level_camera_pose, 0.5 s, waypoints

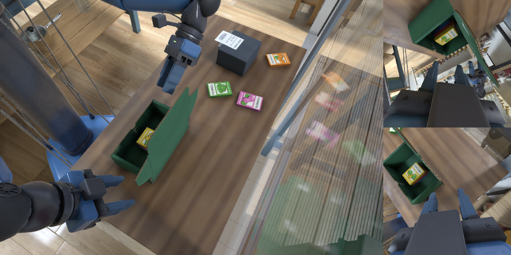R -136 524 127, 51 80 32, 49 3 -87, 46. L -54 499 397, -42 65 -63, 39 -50 -77, 38. Base. Camera 668, 2 88 48, 100 -3 0
R466631282551580532549503413046 L487625349458565437539450423038 B500500500

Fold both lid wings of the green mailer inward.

R466631282551580531549503413046 L500615348450515415584483448034
